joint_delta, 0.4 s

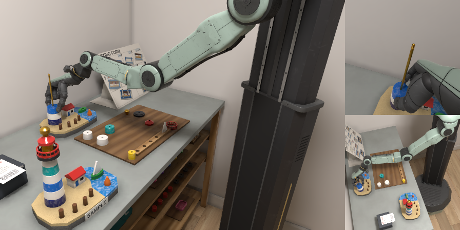R joints 67 43 51 24 -57 0, 487 -660 109, 37 17 -91, 42 -91 0, 27, tips 19 24 149, 20 85 150, 8 54 76, -14 51 67. Torso joints 702. Base. Camera 692 549 634, -51 -74 -43, -84 54 6

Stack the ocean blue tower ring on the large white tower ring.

R500501496500503499503t500497500i500503500m500500500r500500500 B500500500
